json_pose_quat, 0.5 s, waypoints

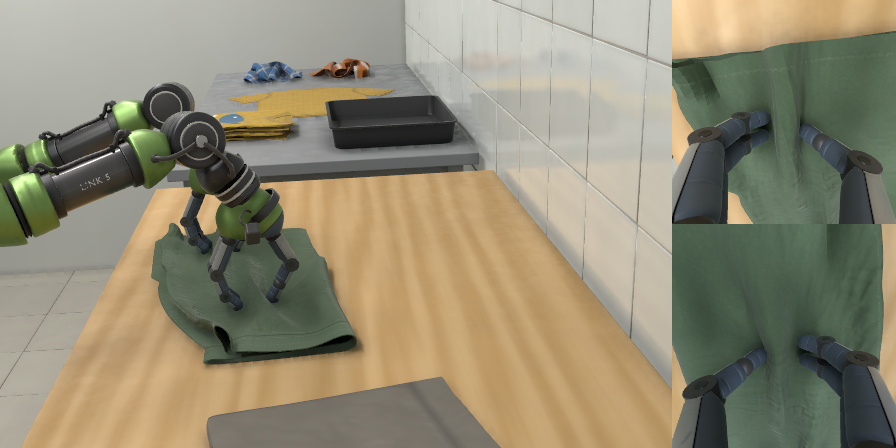R 638 12 19, -4 -1 -100, -98 -20 4, 34, tips 0 -28 143, 12 23 145, -12 24 145. L 573 241 19, -4 0 -100, 99 -14 -4, 32, tips 0 25 144, 12 -24 145, -12 -23 145. Base. Camera 735 -1158 500, 2 95 -31, 100 -3 -5
{"right": {"position": [0.638, 0.012, 0.019], "rotation": [0.017, 0.773, -0.634, -0.011], "gripper": 0.034, "thumb": [0.000, -0.028, 0.143], "index": [0.012, 0.023, 0.145], "middle": [-0.012, 0.024, 0.145]}, "left": {"position": [0.573, 0.241, 0.019], "rotation": [0.016, -0.756, -0.654, 0.015], "gripper": 0.032, "thumb": [0.000, 0.025, 0.144], "index": [0.012, -0.024, 0.145], "middle": [-0.012, -0.023, 0.145]}, "base": [0.000, 0.000, 0.000]}

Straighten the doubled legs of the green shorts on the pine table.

{"right": {"position": [0.629, 0.010, 0.017], "rotation": [0.016, 0.773, -0.634, -0.010], "thumb": [0.000, -0.029, 0.145], "index": [0.012, 0.022, 0.146], "middle": [-0.012, 0.023, 0.146]}, "left": {"position": [0.564, 0.242, 0.017], "rotation": [0.012, -0.756, -0.654, 0.013], "gripper": 0.034, "thumb": [0.000, 0.026, 0.145], "index": [0.012, -0.024, 0.146], "middle": [-0.012, -0.024, 0.146]}}
